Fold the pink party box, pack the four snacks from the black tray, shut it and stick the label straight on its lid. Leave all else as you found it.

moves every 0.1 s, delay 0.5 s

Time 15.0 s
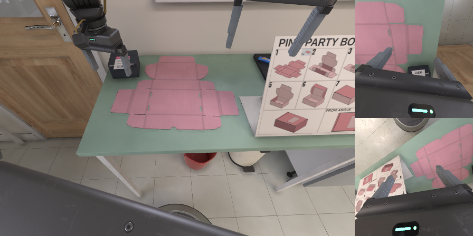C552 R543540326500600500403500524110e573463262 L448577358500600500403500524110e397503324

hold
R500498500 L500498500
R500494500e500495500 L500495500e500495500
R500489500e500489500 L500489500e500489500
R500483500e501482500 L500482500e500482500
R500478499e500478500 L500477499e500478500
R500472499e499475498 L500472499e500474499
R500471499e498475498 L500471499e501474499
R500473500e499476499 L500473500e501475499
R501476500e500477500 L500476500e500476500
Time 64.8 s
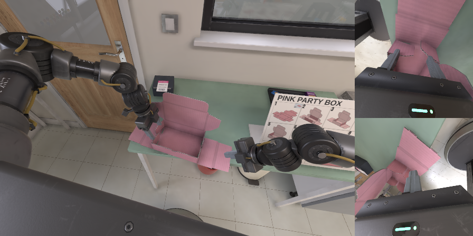C552 R553647316455582536536554424000e643579271 L477650347525596492530500595071e406555342

R489551500517481500500
R471540509510489500500
R467522511504496500500
R479510507
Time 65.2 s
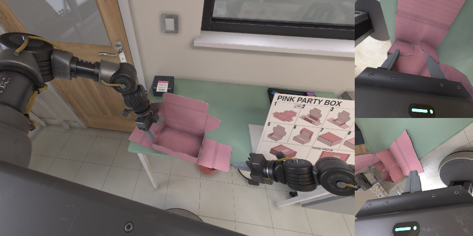C552 R561655309442572539561570463000e651583249 L477651347525596492530500595071e406555342

hold
hold
hold
hold
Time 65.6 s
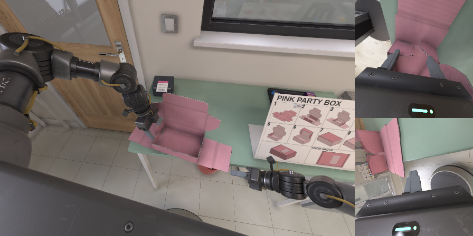C552 R559672307432563538567574497000e647593247 L477651347525597492530500595071e406555342

hold
R499500502
hold
hold
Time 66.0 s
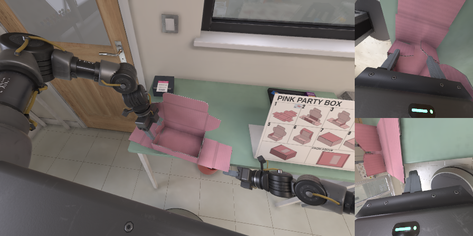C552 R554674309432563538567574498000e644597250 L477651347525596492530500595071e406555342

hold
R497485502
R495469503500501500500
R492457506
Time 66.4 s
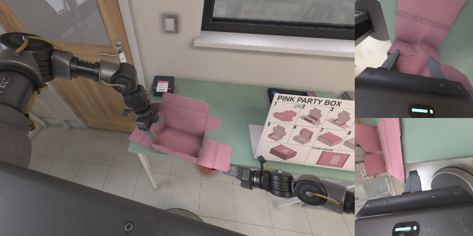C552 R554674309432563538567574498000e644597250 L477651347525596492530500595071e406555342

R491457507e508480509
R489457511e505480515
R486457515499501499500e502481521
R481461520498501495500e494482535
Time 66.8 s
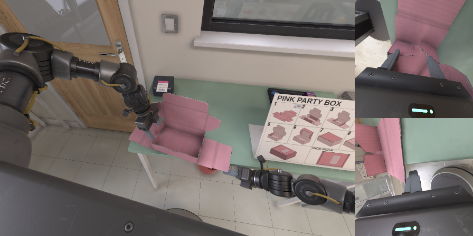C552 R554673309432563538567574498000e644596250 L477651347525596492530500595071e406555342

R475465523496502490500
R470471526495503486500
R465476526493505482500
R463483526492506479500
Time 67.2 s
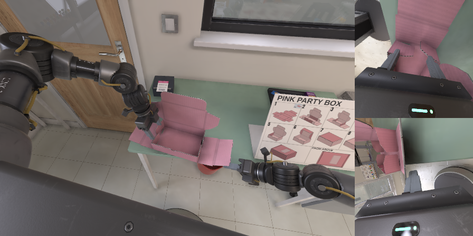C552 R552659311432563539567574498000e647589253 L477651347525597492530500595071e406555342

R463488526492506475516
R470495522492507473500e403444584
R478500518491507472540e400448565
R487506513492508472500e403450547
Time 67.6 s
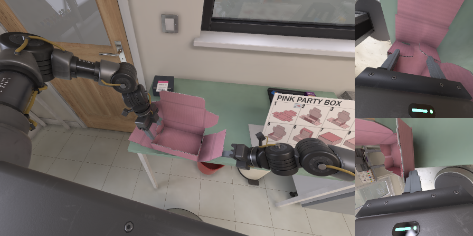C552 R544645317438569538573568494000e642582270 L477651347525597492530500595071e406555342

R492510511494508473535e404456533 Le501503500
R495518513499507476500e412467520
R495527516504506481507e425488511
R499535520510504486500
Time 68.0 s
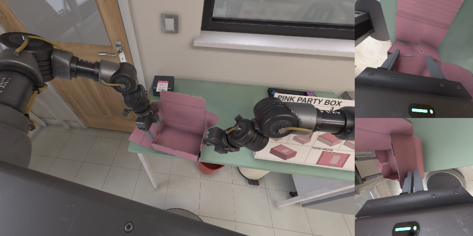C552 R530638327466588534589542482012e614565303 L477651347525597492530500595071e406555342

R503539522515502491479
R513537522518500493500
R518531519518500494479
R515521513513500496500
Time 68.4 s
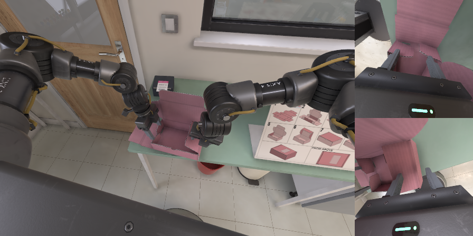C552 R526642331500596529595509471060e580549316 L477651347525596492530500595071e406555342

R507512507506500498490
R505505502502500499486
R506505501500501499490
R507506501499501498490
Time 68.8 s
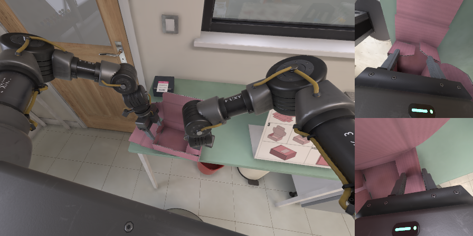C552 R527655338514589544595500469040e565557317 L477651347525596492530500595071e407555342

R507506500499501498490
R507506500498501497490
hold
R507508500
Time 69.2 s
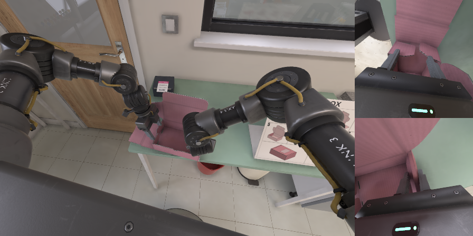C552 R530659341516583554595502470022e564561316 L478651347525596492530500595071e407555342

R507511500498502497500
R507514500
R507517500
R507520500
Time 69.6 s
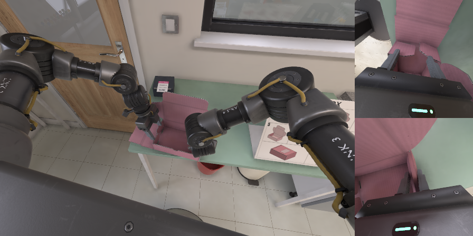C552 R531659341514582555595503470020e565561316 L478651347526596492530500595071e407555342

R507522500e498518498
Re498520497
R507522500
R501501503499500500500 L503502504500500500500
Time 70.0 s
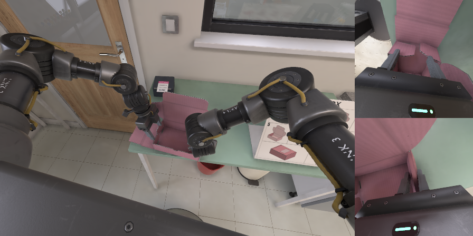C552 R531659342514582555595503470020e565562317 L478651347526596492530500595071e407555343

L502502503
R501497504500500500491
R500500501
hold
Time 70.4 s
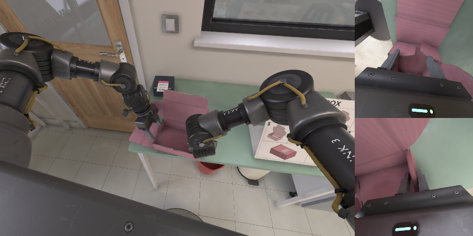C552 R531660342514581556595504470019e566563317 L477651347526596492530500595071e407555343

hold
R500501500498498498504 L497492500501499503495
R500501500497496496490e496495501 L493481500503499505479
R500500500497496496500 L485472502506504502500
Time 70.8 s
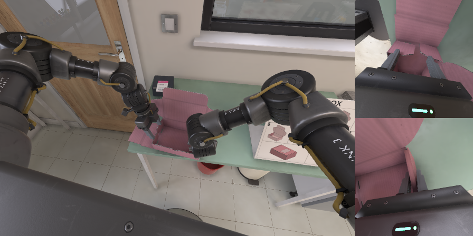C552 R530660341513582556595505471015e566563315 L477650347526596492530500595071e405554341

R499500500 L478470503508511497477
R496501505499497499500e503504499 L470475506509516492500
R491501511499496499500e506508499 L466480508510517491493
R488501519499494499500e506507499 L463486511510516491500
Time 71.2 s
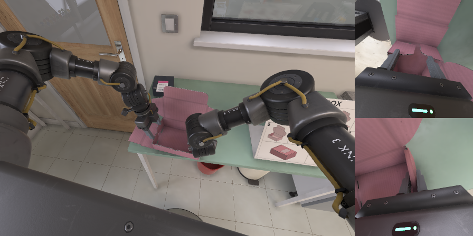C552 R531660341514582555596503472014e566563315 L477649347524597493529499596070e406554342

R486501523499493499500e503506499 L463488511511515491492
R485501525499492499500e500504499 L462489511511514491500
R484501526500492499500e498502500 L461489510511514491493
R483500526500492499500e496505499 L460489509511514492500
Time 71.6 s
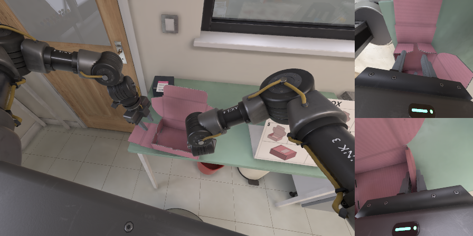C552 R530660342514583555597501475013e565563316 L470639348526596499540490591040e396547338

R483500524500493499500e498508499 L462490508511514492492
R485501521500494500500 L465490506511515493500
R489501517500495500500 L469490505511515493500
R493500511500496500495 L480493503507510495500
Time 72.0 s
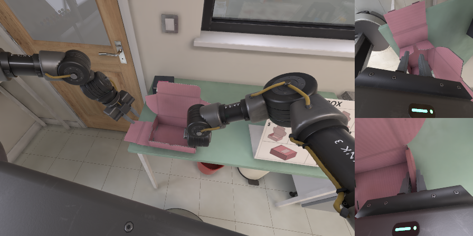C552 R525660350509583555599500483013e568565315 L456634352538592506555472579025e377547324

hold
L500500500501501500500
hold
hold
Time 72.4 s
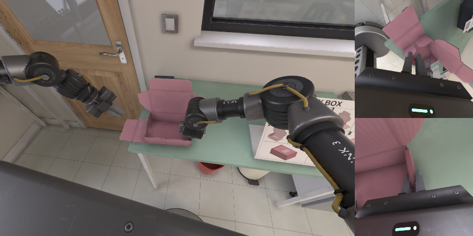C552 R518660360504583556600500493009e567567315 L440629355550586511565454560010e364548309

hold
hold
hold
hold
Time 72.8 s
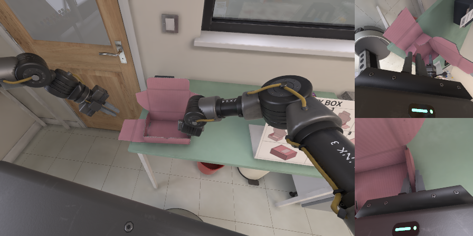C552 R517660362503583556600499496009e566566315 L436628355554584512567449554010e360548303

R501500499
hold
hold
hold
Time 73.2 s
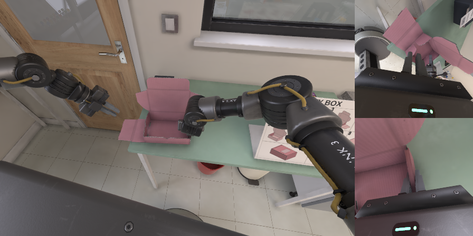C552 R517660362503583556600499496009e566566315 L437628355553584512568449553010e360548303

R500501500500500500504
R500502500
R501504500
R501505500
R501506500
R501508501
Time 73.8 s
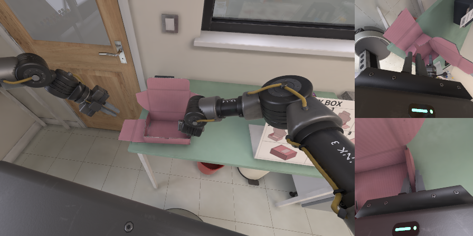C552 R517660361503583556600499496009e566566315 L437628355553584512568449553010e360548303

R501510501
R501511502
R501513502 L500501502
R501513503
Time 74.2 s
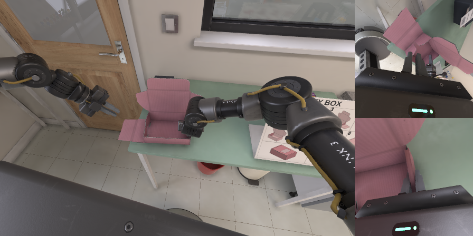C552 R517661362503582557600500496009e566567315 L437628356553584512568449553010e360548304

hold
hold
hold
R501510503500500500506
